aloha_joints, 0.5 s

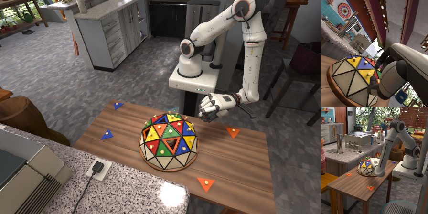R joints -64 41 124 -102 111 123, 430 158 145, 41 -62 -67, 51 -45 73, 14, tips 24 41 154, 24 92 156, 9 62 105, -14 57 94, -30 55 84. Torso joints 541. Base. Camera 1008 185 789, -65 -29 -70, -36 93 -4
[-1.110, 0.714, 2.171, -1.772, 1.930, 2.153, 0.10, 0.024, 0.041, 0.154, 0.024, 0.092, 0.156, 0.009, 0.062, 0.105, -0.014, 0.057, 0.094, -0.030, 0.055, 0.084, 0.541, 0.000, 0.000, 0.000]

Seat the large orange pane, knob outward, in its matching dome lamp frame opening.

[-1.216, 0.566, 2.113, -1.410, 1.629, 2.169, 0.10, 0.024, 0.041, 0.154, 0.024, 0.092, 0.156, 0.009, 0.062, 0.105, -0.014, 0.057, 0.094, -0.030, 0.055, 0.084, 0.541, 0.000, 0.000, 0.000]
